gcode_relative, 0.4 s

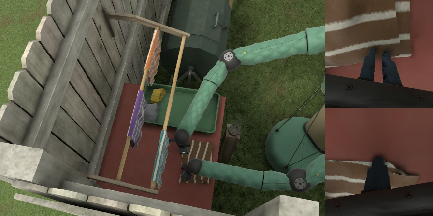R 984 -202 14, 4 6 -100, -27 -96 -7, 0. L 1032 -70 20, 24 -17 -95, 81 58 10, 14. Base. Camera 1178 288 1820, -10 -40 -91, -91 41 -8

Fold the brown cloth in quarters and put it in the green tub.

T1 G91 G1 X-0.4 Y-0.3 Z-2.8 A0.0 B0.0 C0.0 S0.5
T2 G91 G1 X-0.6 Y0.1 Z-4.0
